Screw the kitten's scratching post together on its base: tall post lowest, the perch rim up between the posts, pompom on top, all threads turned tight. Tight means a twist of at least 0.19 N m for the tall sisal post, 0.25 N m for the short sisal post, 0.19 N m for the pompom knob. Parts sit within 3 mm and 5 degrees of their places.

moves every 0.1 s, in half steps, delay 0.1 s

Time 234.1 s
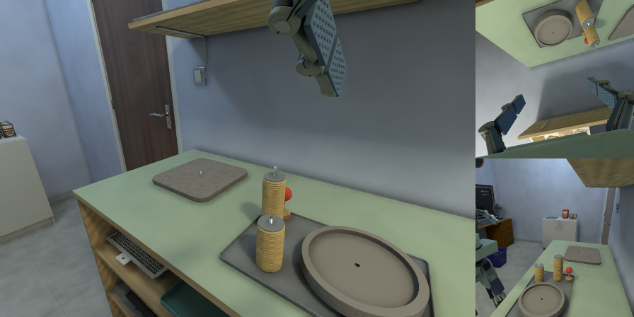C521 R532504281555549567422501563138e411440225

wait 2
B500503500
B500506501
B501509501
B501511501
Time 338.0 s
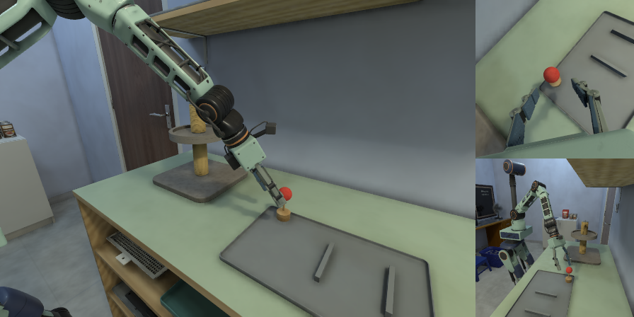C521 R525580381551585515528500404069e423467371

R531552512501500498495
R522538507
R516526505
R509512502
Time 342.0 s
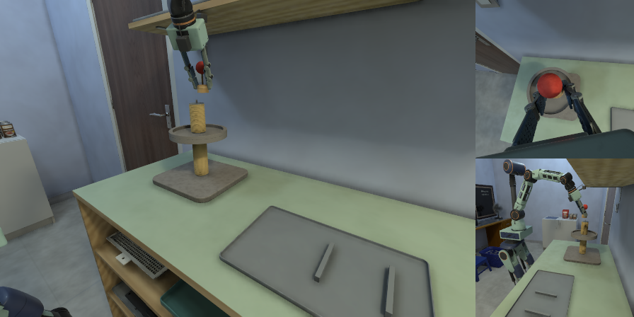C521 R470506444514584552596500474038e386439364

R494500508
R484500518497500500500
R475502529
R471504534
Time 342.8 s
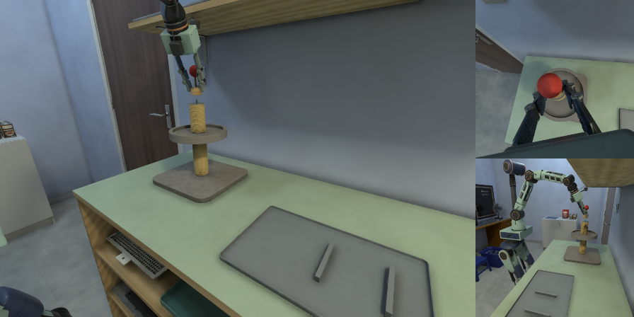C521 R463509453513585550596501473038e383439366

R498510499
hold
R500500500
hold
hold
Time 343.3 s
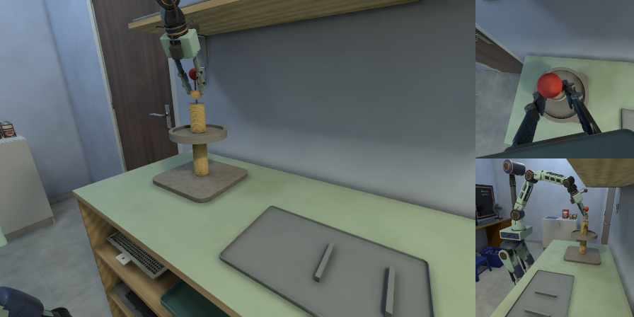C521 R463511453513585551596501473038e384439366

R500500500
R500504500
R500508500
R500510500
R500510500
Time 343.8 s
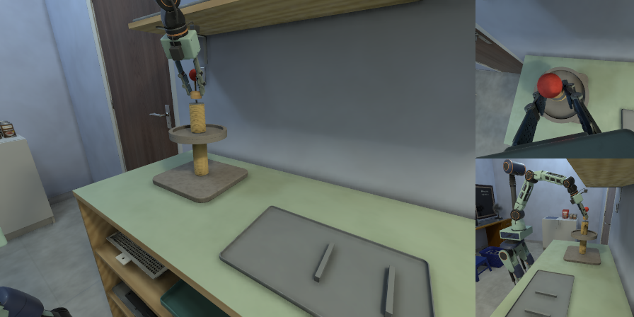C521 R463512453513585551596501473038e384439367

R500512500
R500512500
R500512500
hold
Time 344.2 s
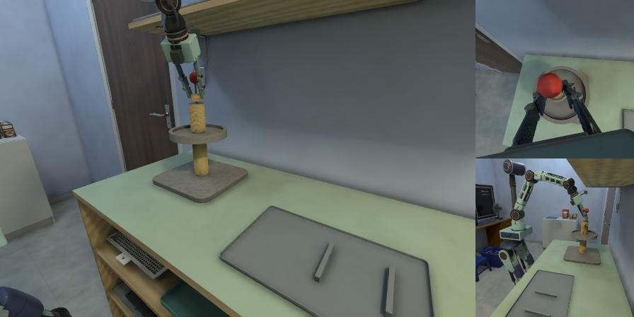C521 R463514453513585551596501474038e384439367

hold
R500506500500524500500
R500508500497548500500
R500508500497568500500e445494518
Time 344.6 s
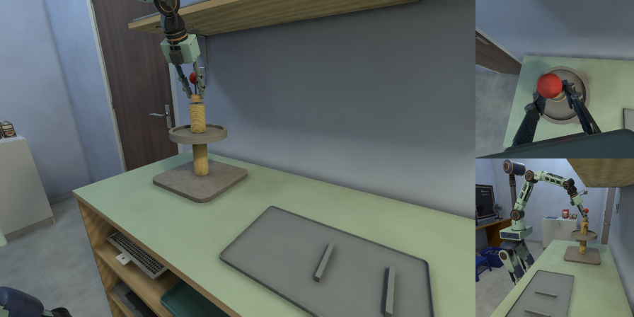C521 R463514453519585549593501462038e380438367

R500508500497580500500e437502535
R500508500498586499500e436516554
R502508501498588499500
R502506501498592499500
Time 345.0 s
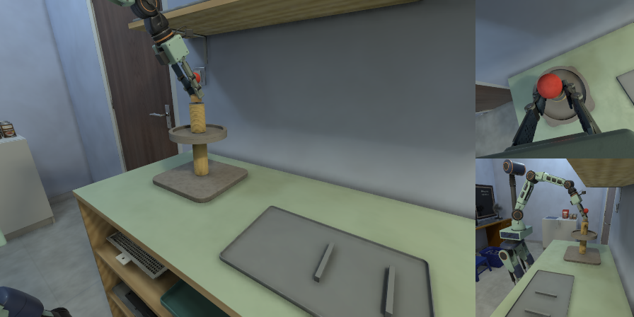C521 R462514454542585531557502418038e367441377

R503506500497594498500
R503506500497570498500
R504506498498536499513
R504506495498514499500
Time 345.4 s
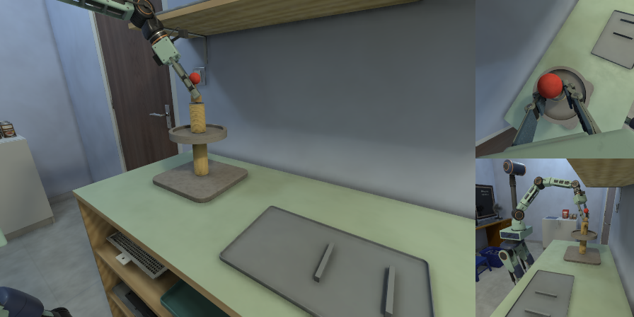C521 R462514454552585504505501400038e361451392

R502504497498506499500
R499500502500470500500
R501502498500422500500
R502500491500402500500
